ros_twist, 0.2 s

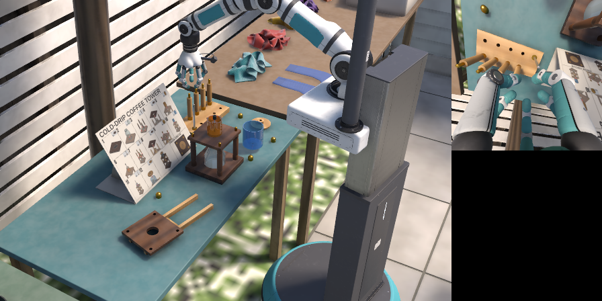R 724 100 232, -1 0 -100, 46 89 0, 42, tips 0 -29 147, 27 -9 146, 17 23 146, -17 23 147, -27 -9 146. Base. Camera -779 1612 1438, 53 -61 -59, -75 -66 0

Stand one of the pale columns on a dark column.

twist: {linear: {x: 0.130, y: -0.069, z: -0.118}, angular: {x: 0.03, y: 0.01, z: -0.11}}
gripper: {position: 0.042}
thumb: {thumb_x: 0.000, thumb_y: 0.000, thumb_z: 0.000}
index: {index_x: 0.000, index_y: 0.000, index_z: 0.000}
middle: {middle_x: 0.000, middle_y: 0.000, middle_z: 0.000}
ring: {ring_x: 0.000, ring_y: 0.000, ring_z: 0.000}
little: {little_x: 0.000, little_y: 0.000, little_z: 0.000}
cmd_vel: {linear: {x: 0.000, y: 0.000}, angular: {z: 0.00}}
